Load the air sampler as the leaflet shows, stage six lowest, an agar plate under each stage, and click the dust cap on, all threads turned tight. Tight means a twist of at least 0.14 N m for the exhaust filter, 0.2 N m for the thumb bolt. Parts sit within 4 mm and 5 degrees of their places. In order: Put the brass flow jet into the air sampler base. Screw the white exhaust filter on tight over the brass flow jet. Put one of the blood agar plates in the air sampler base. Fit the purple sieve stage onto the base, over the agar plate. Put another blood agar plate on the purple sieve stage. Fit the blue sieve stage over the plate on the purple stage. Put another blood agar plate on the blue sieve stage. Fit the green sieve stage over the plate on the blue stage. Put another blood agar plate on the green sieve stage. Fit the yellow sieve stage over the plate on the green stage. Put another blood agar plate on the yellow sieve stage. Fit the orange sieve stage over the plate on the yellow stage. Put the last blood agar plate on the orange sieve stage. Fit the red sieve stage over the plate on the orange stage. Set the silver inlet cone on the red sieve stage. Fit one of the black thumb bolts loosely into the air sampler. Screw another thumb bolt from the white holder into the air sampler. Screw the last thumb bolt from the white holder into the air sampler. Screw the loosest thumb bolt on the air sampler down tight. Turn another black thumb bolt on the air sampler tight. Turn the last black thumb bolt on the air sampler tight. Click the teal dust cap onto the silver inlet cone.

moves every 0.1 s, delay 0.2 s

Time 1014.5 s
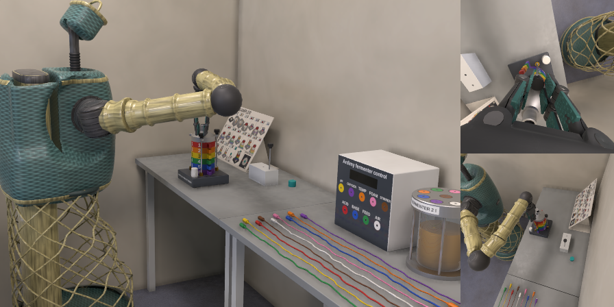C513 R474633910500600500401500515023e500581792

R501499500500540499500
R501499500500549499500e498491498
R501499500500551500490
R501499500500551500500e497490499
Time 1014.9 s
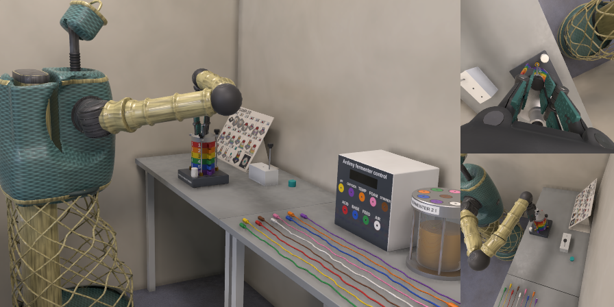C513 R474633910500600499410500544022e500579792

R501500500500551499500
R501500500500551500500e497490500
R501500500500551500500e498492500
R500500500500551500500
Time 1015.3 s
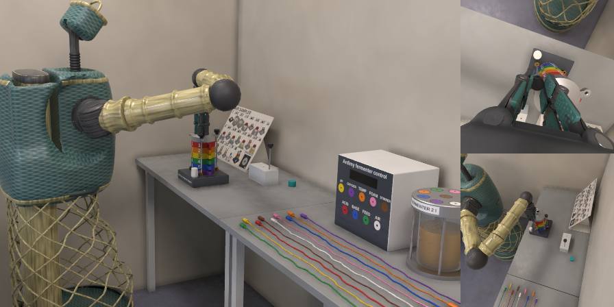C513 R474633910500600500465500594022e498575792

R500500500499551500500e497489501
R500500500499551500500e498492499
R500500500500550500500
R500500500500550500500e497490500
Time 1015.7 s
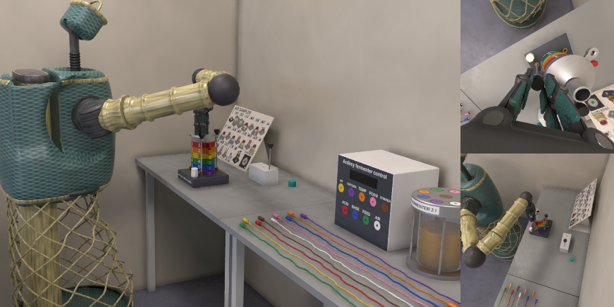C513 R474633910500600499540501592022e497571792

R500500500499550500500
R500500500500550500500e497491500
R500500500500552500500
R500500500500552500500e496488501
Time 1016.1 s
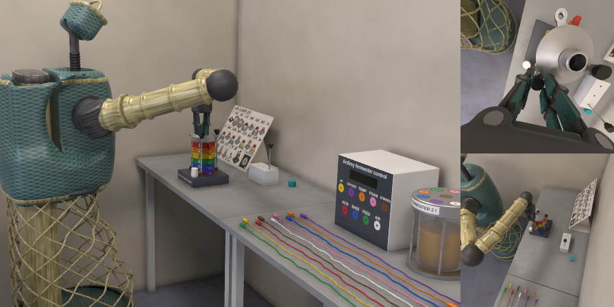C513 R474633910500600499592500539022e496566792

R500500500500552500500
R500500500500553501500e495488502
R500500500500553500500e496490501
R500500500500552500500
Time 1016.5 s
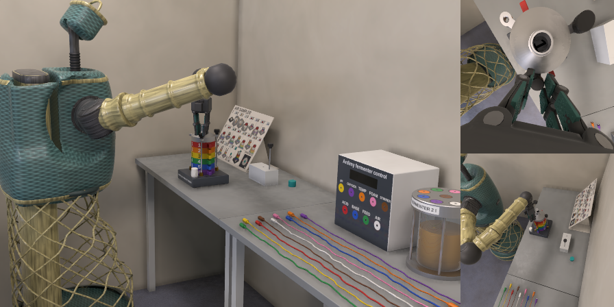C513 R474633910500600499593500462022e494561792

R500500500500553501500e495487501
R500500500500553500500e495488501
R500500500500552500500
R500500500500552500500e494486502
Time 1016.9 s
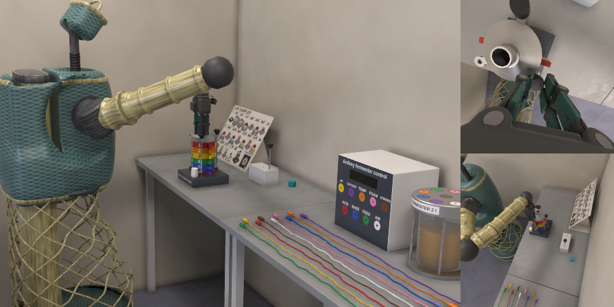C513 R474633910500600499537499407022e492556792

R500500500500553500500
R500500500500553500500e493485502
R500500500500552500500e493486502
R500500500500544500500
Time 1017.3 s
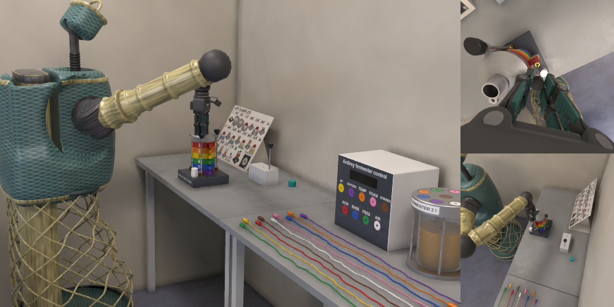C513 R474633910500600499459499409022e489549793

R500500500500524500500e496492502
hold
R500500500500501500500
hold
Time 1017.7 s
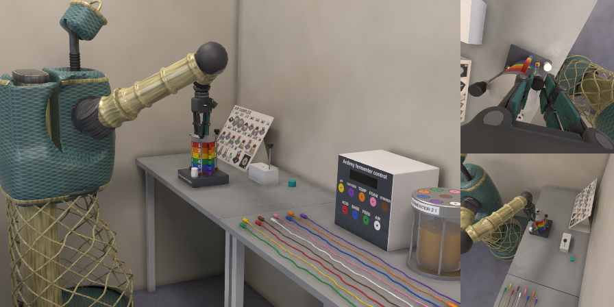C513 R474633910500600499414500448022e487544794

hold
R500500500500499500510
R500500500500500500508
hold
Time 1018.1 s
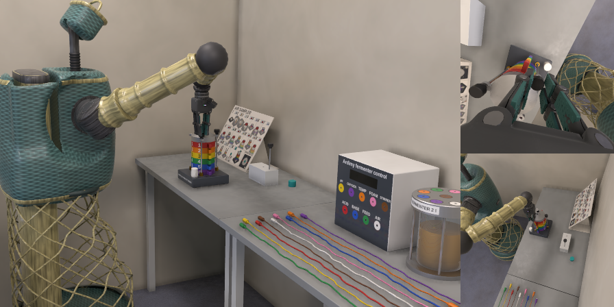C513 R474633910500600499414500449022e487544794

hold
R499499501500491500500
R499498501500471500500e505510499
R500498500500454500500e507516497
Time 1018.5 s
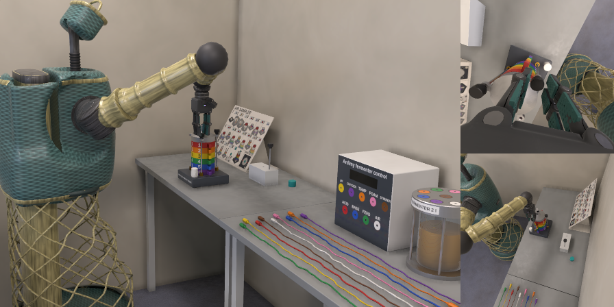C513 R474633910500600499414500449030e487544794

R501500500500448500500e508517497
R500500500500448500500e507515498
R499500501500448500500e507515499
R499500500500448499500e506515500
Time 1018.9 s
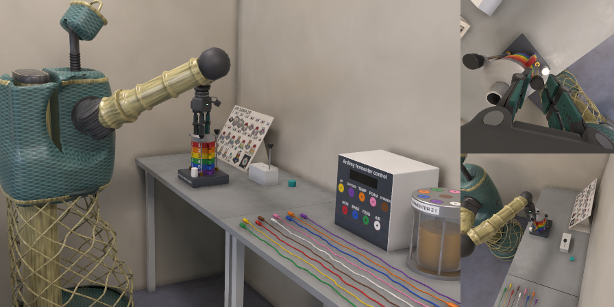C513 R474633910500600499457499410030e489549793

R500500500500448499500e506514499
R500500500500447500500
R500500501500447500500e505513500
R500500500500448500500e505514500
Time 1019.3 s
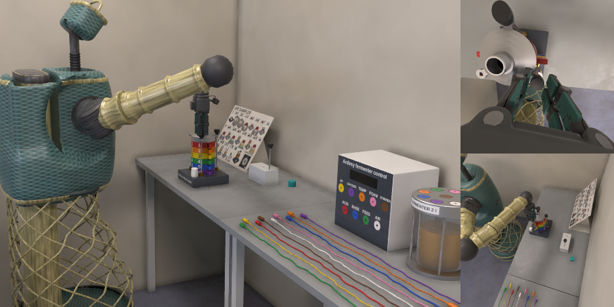C513 R474633910500600499534499406030e492556792

R500500500500448500500e505514499
R500500500500448500500e505513500
R500500500500448499500e504512500
R499500501500447499500e504512500
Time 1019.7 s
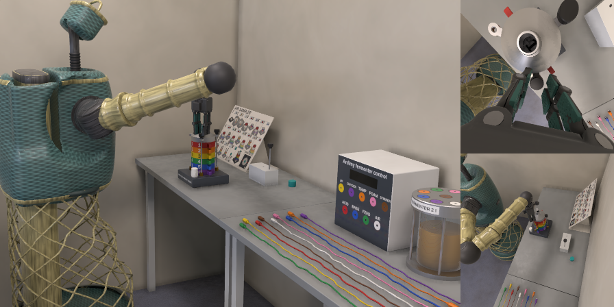C513 R474633910500600499591500459030e494561792

R499500500500447500500
R500500500499448500500e504511501
R500500500500448500500
R500500501500448500500e504511500
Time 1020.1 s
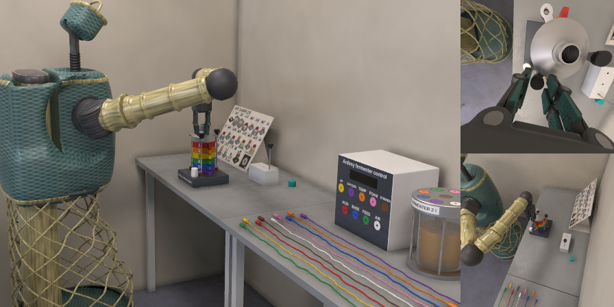C513 R474633910500600499593500537030e496566791

R500499500500449500500
R499500500500450500500e503511501
R499500500500450499500
R500500500500450500500e503511501
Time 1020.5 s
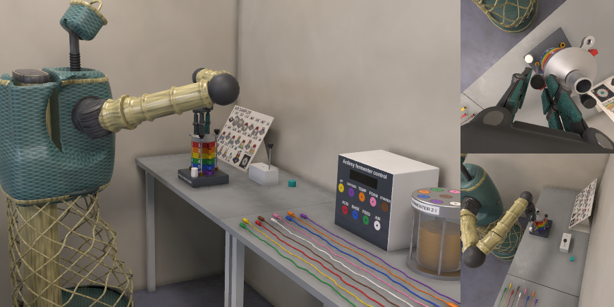C513 R474633910500600499539501592030e497571792

R500500501500450500500
R500500501500450500500e503510501
R500500500500450500500
R500500500500450500500e502509501
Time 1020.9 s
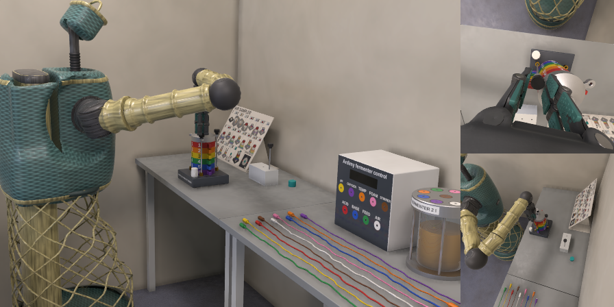C513 R474633910500600499465501593030e499575792

R499500500500450499500e503512501
R499500500500452499500
R500501500500467500500
hold
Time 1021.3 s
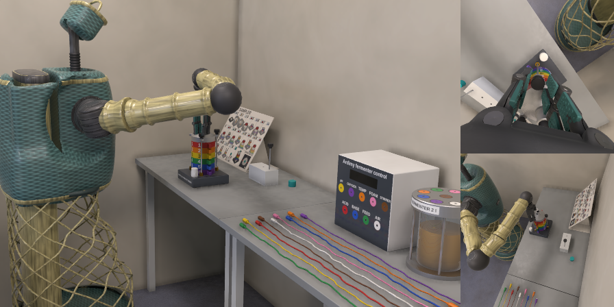C513 R474633910500600499410500543030e500580792

R500501500500498500500
hold
R499500501500500500484
hold
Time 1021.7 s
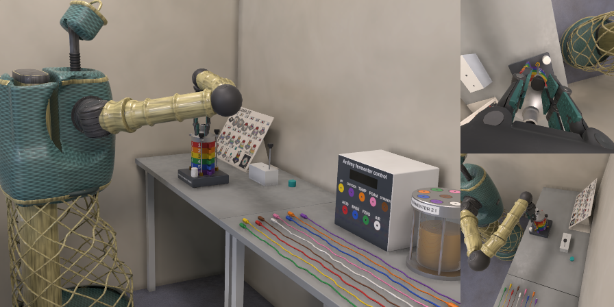C513 R474633910500600499401500515030e500581792

hold
hold
R501500500500508500500
R501500500500528500500e499497500
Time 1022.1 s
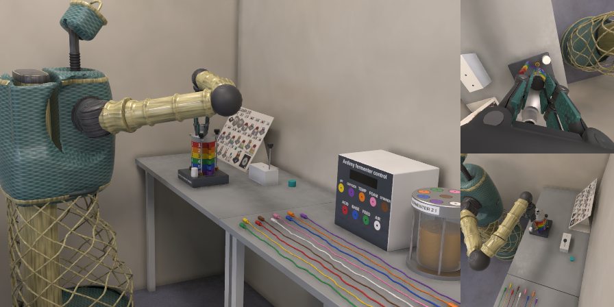C513 R474633910500600499401500515023e500581792

R501500500500544500500
R501500500500550500500e498493500
R501500500500551500500
R501500500500551500500e498492500
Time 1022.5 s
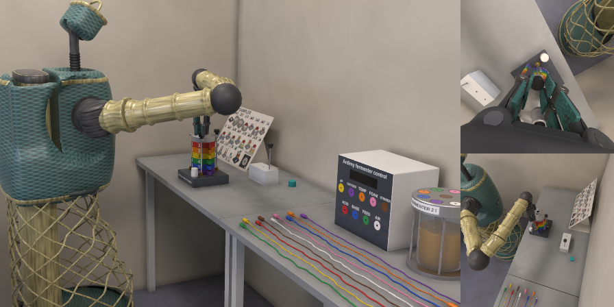C513 R474633910500600500413500549022e499579792

R501500500500550500500
R501500500500550500500e498492499
R501500500500551500500
R501500500500551500500e497490501
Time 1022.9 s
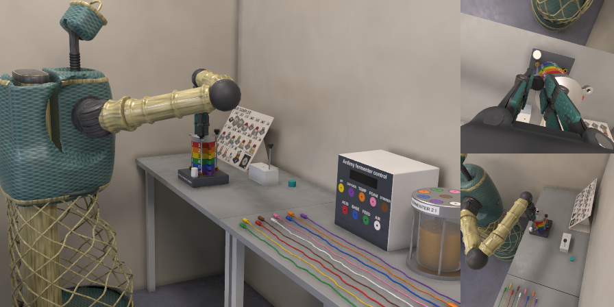C513 R474633910500600499471501596022e499575792

R500500500500551500500e498493499
R500500500500551500500
R500500500500550500500e497489499
R500500500500550500500
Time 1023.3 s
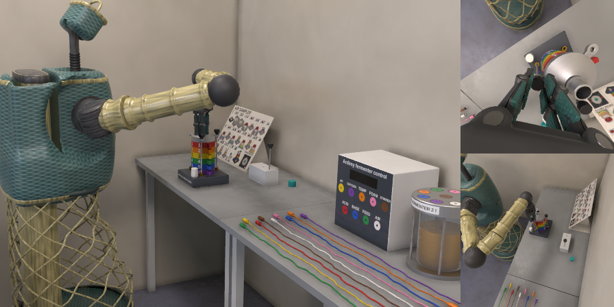C513 R474633910500600499545501589022e498572792

R500500500500551500500e497490500
R500500500500551500500
R500500500500552500500e496489501
R500500500500552500500
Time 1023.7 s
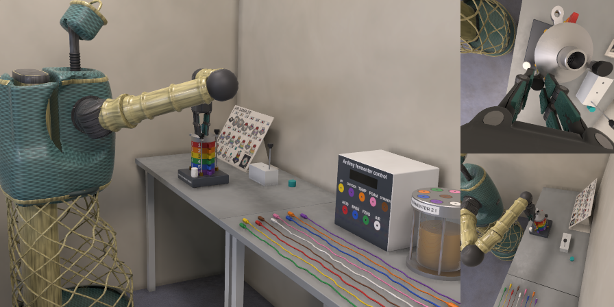C513 R474633910500600499594500533022e496567792

R500500500500552500500e496489500
R500500500500553500500
R500500500500553500500e496489500
R500500500500553500500
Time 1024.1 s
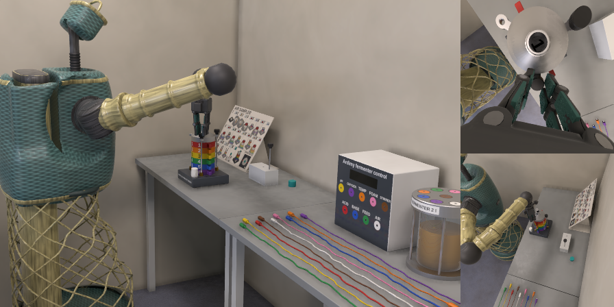C513 R474633910500600499590499456022e494562792

R500500500500552500500e495488501
R500500500500552500500
R500500500500553500500e495487501
R500500500500553500500
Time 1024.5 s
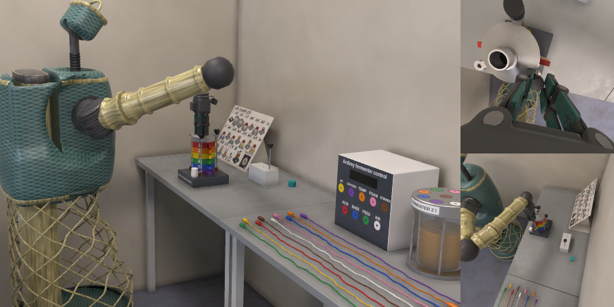C513 R474633910500600499531499405022e492556792

R500500500500552500500e494486501
R500500500500552500500
R500500500500553500500e493485502
R500500500500539500500
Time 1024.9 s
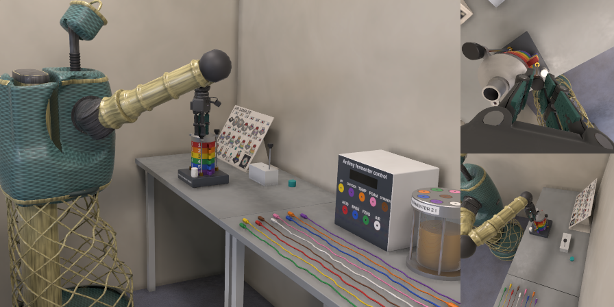C513 R474633910500600499453499412022e490550793

R500500500500517500500
hold
hold
R500500500500500500510
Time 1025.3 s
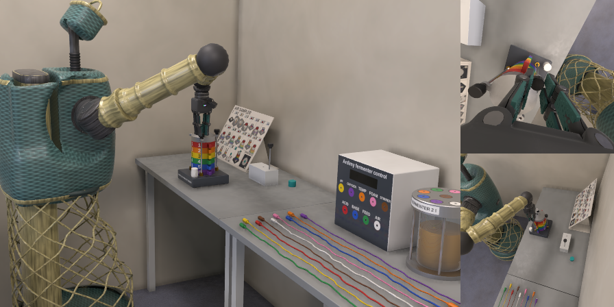C513 R474633910500600499414500449022e487545794

R500500500500500500508
hold
hold
R499500501500495500500
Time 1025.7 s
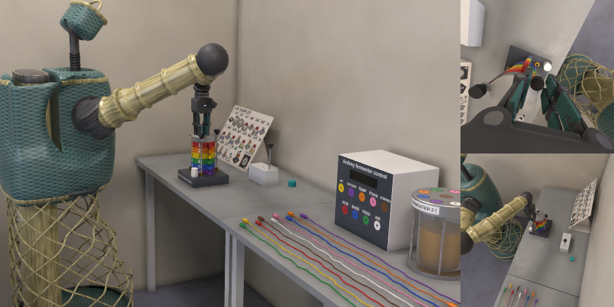C513 R474633910500600499414499450031e487545794

R499499501500476500500e504508498
R500498500500456500500e507515497
R501499500500448500500
R500500500500448500500e507515498
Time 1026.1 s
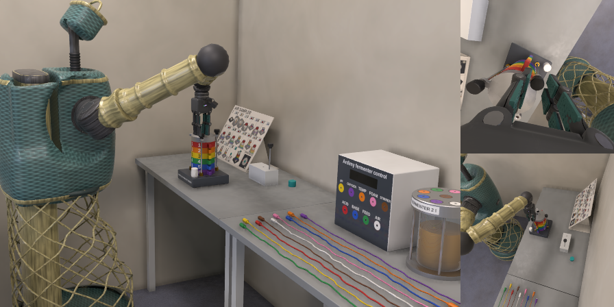C513 R474633910500600499423499436030e488546794

R499499500500448500500e507517497
R500500500500448500500e506515498
R500500500500447500500e506514499
R499500501500447499500
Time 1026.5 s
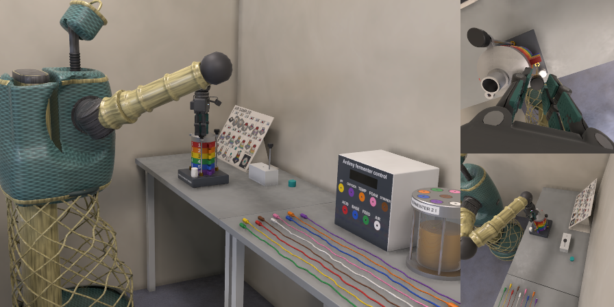C513 R474633910500600499491499400030e491553792

R499500501500448500500e505513499
R500500500500448500500e505514499
R501500500500448500500e505514499
R500500500500447500500
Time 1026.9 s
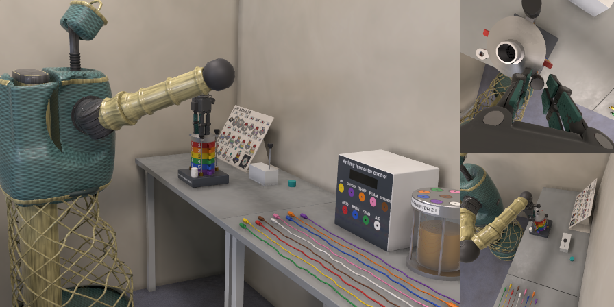C513 R474633910500600499565499424030e493559792

R499500500500447500500e504512500
R499499500500448499500e505514500
R500500500500449499500
R500500501500450500500e503509501
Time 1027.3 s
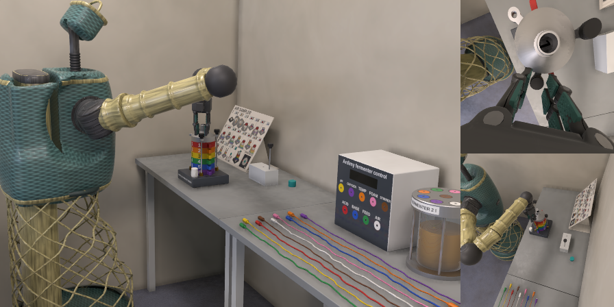C513 R474633910500600499600500494030e495564792

R499500501500450500500e504512501
R500500500500450500500
R500500500500450500500e503510500
R499500500500450500500
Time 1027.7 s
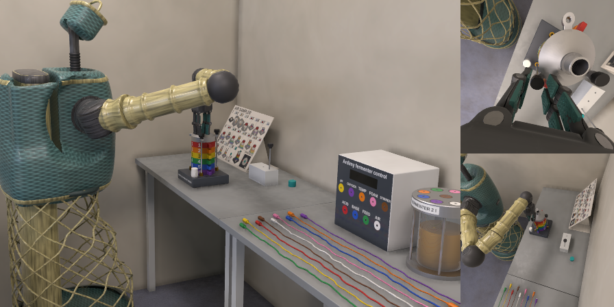C513 R474633910500600499576500565030e497569792

R500500500500450500500e502509501
R500500500500450500500e503511501
R500500500500450499500e503511501
R500500500500450499500
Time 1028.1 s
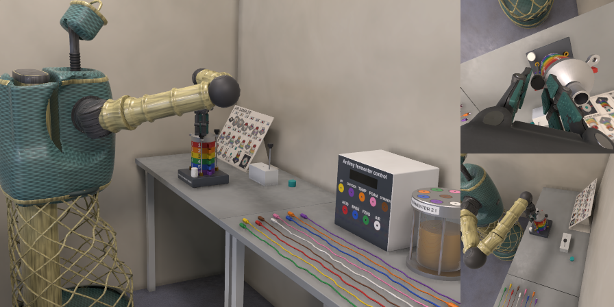C513 R474633910500600499510501600030e498573792

R499500500500450500500e502509501
R499499501500450500500
R500500501500450500500e503511501
R500500500500450500500
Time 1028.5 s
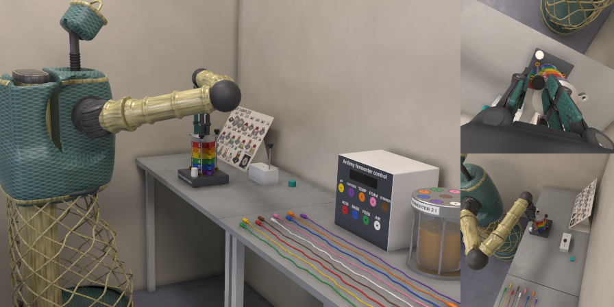C513 R474633910500600499438501579030e499577792

R500501500499460500500e502507501
R499501500500480500500
R499501501500494500500
hold
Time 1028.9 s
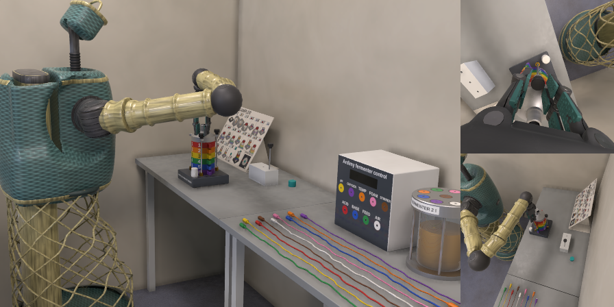C513 R474633909500600499402500520030e500581792

hold
R500500500500501500484
hold
hold
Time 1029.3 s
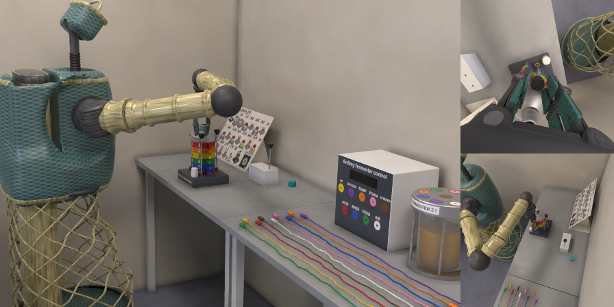C513 R474633910500600499401500515030e500581792

hold
hold
hold
R501500500500502500500
